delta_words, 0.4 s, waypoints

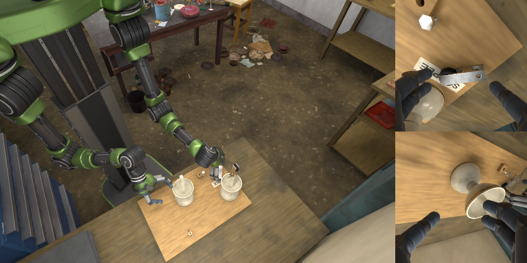R -149 930 372, 58 81 1, 47 -35 81, 60, tips 0 -39 146, 12 39 147, -12 36 147. L 105 1034 533, 22 97 -7, 39 -2 92, 81, tips 0 49 145, 12 -48 146, -12 -50 147. Base. Camera 1890, -1 80 60, 100 1 0

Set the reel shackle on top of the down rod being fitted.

R left 14 down 12 near 24 tipaway 16 cw 30 tipright 7 close 37t500520500i500480500m500481500 L right 2 up 11 near 9 tipaway 6 cw 34 tipleft 4 open 1t500500501i500499500m500501500 B500500500
